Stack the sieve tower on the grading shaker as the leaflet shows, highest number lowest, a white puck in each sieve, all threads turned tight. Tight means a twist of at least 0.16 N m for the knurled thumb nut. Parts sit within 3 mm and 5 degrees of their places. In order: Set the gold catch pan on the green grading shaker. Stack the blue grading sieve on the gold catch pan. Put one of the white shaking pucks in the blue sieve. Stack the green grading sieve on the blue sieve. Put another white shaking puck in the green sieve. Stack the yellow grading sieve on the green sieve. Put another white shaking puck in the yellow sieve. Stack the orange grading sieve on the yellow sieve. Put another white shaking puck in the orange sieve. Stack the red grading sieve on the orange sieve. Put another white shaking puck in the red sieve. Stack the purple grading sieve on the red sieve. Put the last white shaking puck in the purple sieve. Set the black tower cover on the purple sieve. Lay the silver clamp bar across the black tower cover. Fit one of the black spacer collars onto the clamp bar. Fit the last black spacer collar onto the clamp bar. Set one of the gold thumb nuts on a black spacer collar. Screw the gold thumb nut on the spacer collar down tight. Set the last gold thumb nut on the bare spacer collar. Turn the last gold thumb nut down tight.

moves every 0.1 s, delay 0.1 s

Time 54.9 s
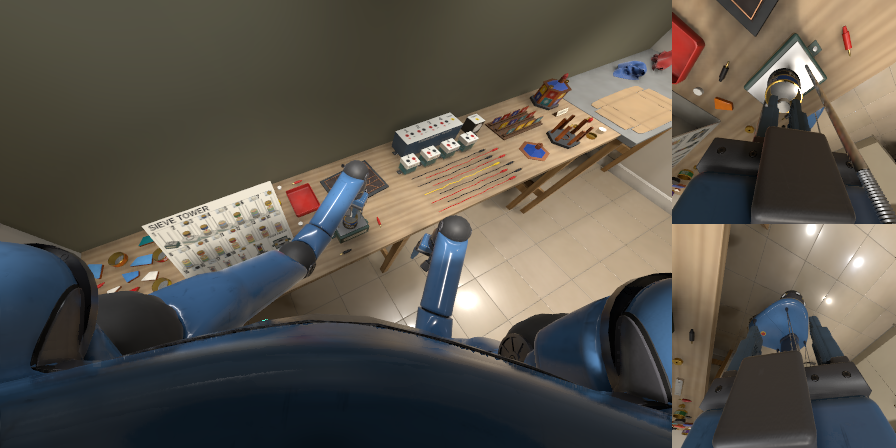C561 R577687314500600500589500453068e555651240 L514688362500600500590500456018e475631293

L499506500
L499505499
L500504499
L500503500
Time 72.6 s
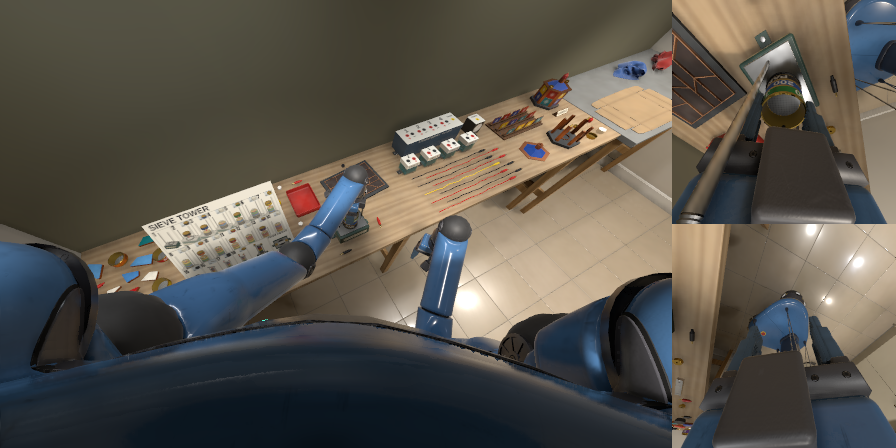C561 R577687314500600500589500453068e554651240 L514692362500600500480500402056e474631293

hold
hold
hold
L501495500
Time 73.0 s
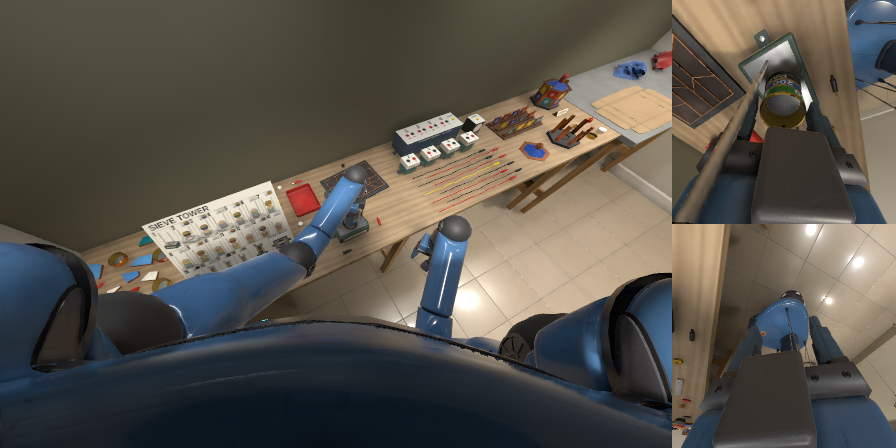C561 R577687314500600500589500453068e555651240 L514692362500600499480499402069e475631293

L501490500501500500500
L500482501
L499475500
L499465502500498500500
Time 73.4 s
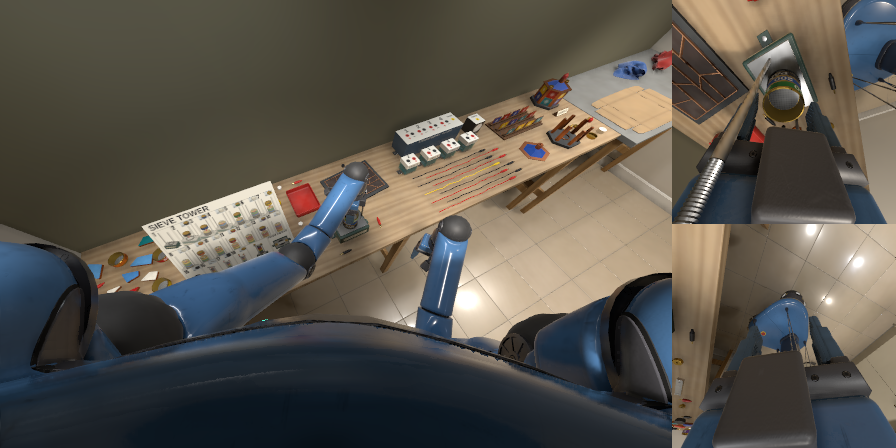C561 R577687314500600500589500453068e554651240 L514685362500600500480500402069e474631292

L498455506500495500500
L496456513500490501500
L493467520500483502500
L487483527500477503466
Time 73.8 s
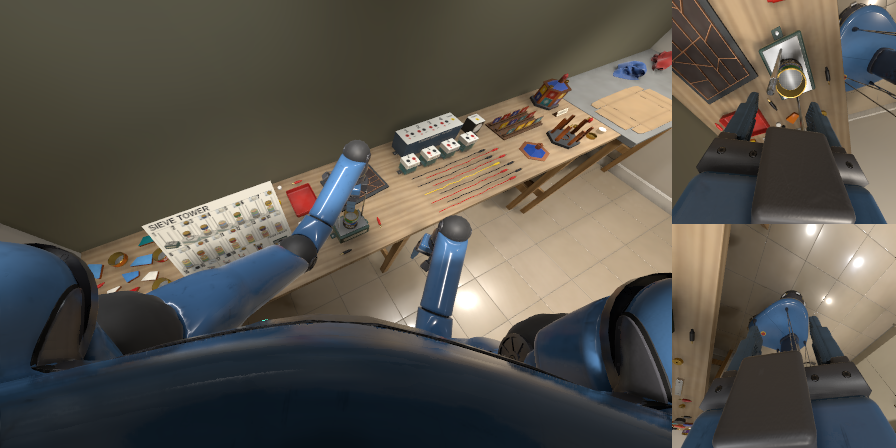C561 R577687314500600500589500453068e555651240 L513667367499600501496501400069e476626299

L478499531499472504500
L466507527499471504500
L455508519499473505500
L451512509498473505500
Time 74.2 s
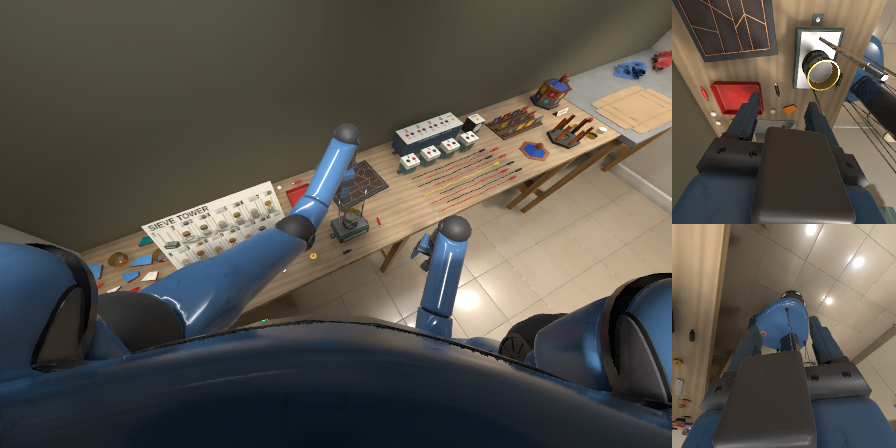C561 R576687314500600500589500453068e554651240 L498669378492600497537500407051e472620307

L455518499498469504500
L459528492499467502500
L461539487500467501500
L462545485500469500500
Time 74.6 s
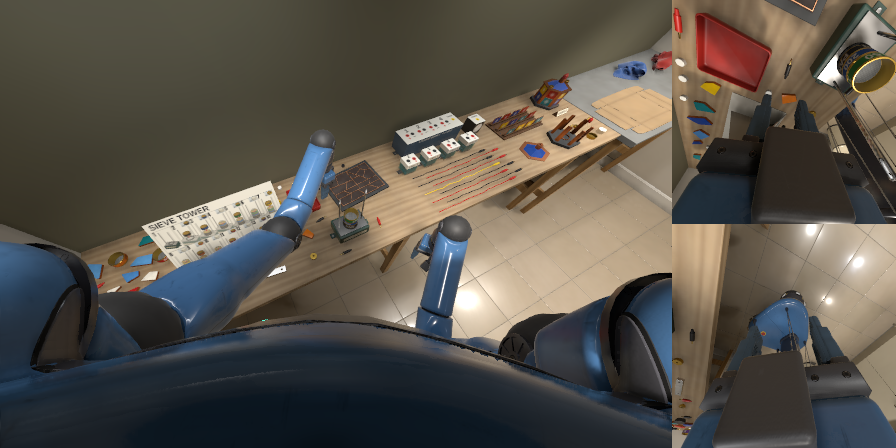C561 R577687314500600500589500453068e555651240 L482678377491599491572500431035e466623306

L464546484500471500500
L468542485500473500500
L474535487500476500500
L481525490500481500500
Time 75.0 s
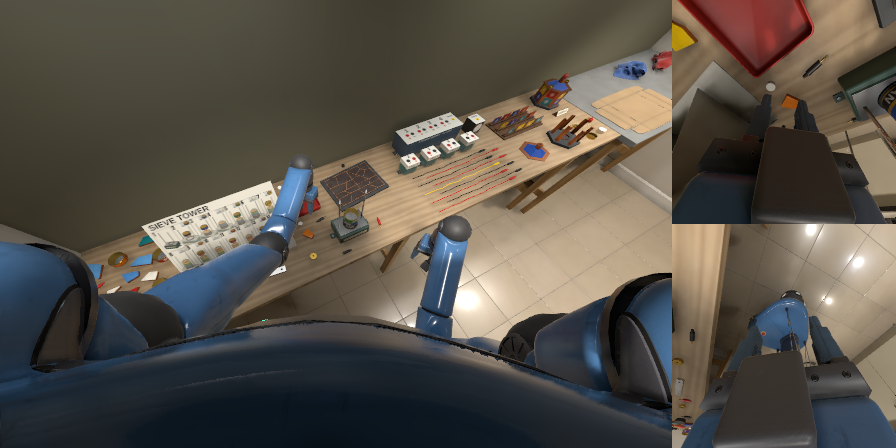C561 R577687314500600500589500453068e555651240 L466699370497599488596500472035e455632298

L489515494500487500500
L494508497500493500500
L498503499
hold
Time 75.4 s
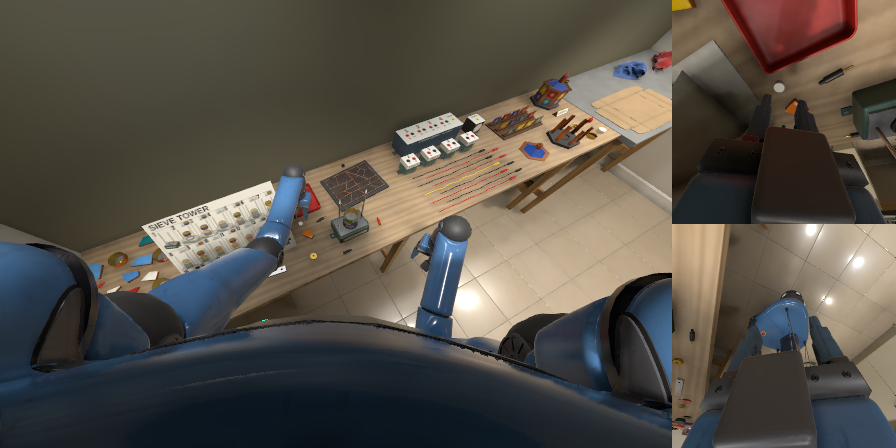C561 R577687314500600500589500453068e554651240 L462704368498599487599500485035e453634297

L500500500500500500500
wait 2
L499502500500499500500
L498506500500498501500
L496508499500497501500
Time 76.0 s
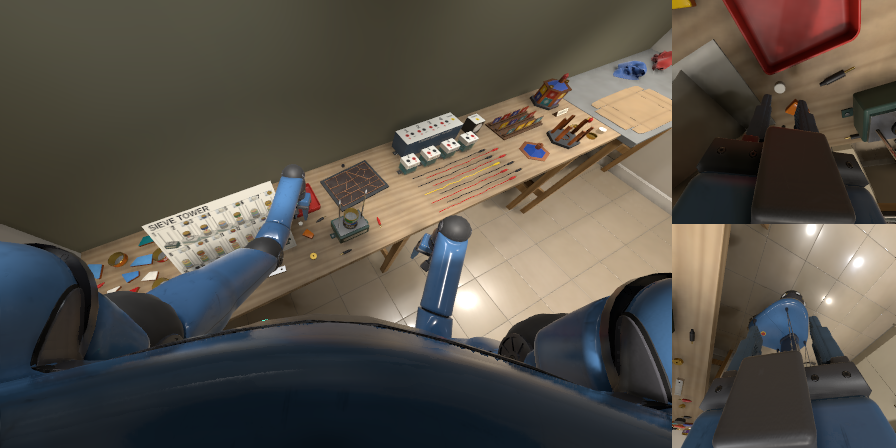C561 R577687314500600500589500453068e555651240 L461706368498599487599500487035e453633297

L495509498500496500500
L495508498500497500500
L497507498500498500500
L499504499
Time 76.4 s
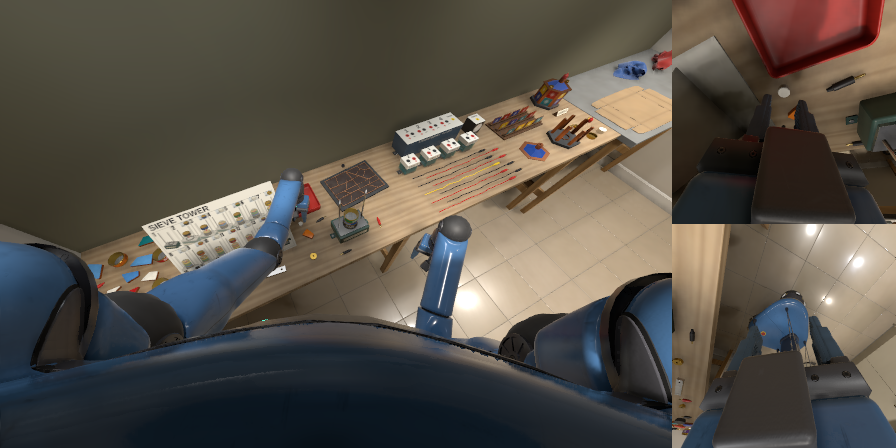C561 R577687314500600500589500453068e555651240 L460709367499599487600500491035e452633297

L500502500
L500502500
hold
hold
